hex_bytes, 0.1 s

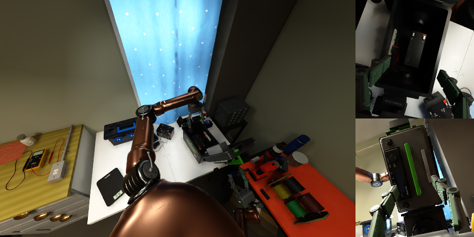R 366 783 244, -36 -60 71, 90 0 45, 80. L 150 735 616, 14 95 -28, -89 0 -45, 110. Camera 1010, 0 74 68, 100 0 0

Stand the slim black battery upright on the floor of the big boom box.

done
